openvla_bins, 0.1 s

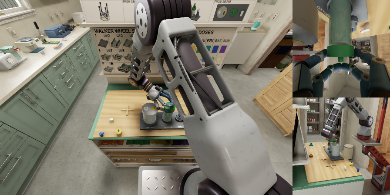R 141 43 618, 79 62 0, 50 -63 60, 57, tips 18 -38 146, 18 35 146, -18 6 139, -18 -6 140. Base. Head 0 47. Camera 657, 0 -68 -73

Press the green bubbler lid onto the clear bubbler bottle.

128 129 129 128 128 128 85 128 128 128 128 128 128 128 128 128 128 128 128 128 128 128 128 128
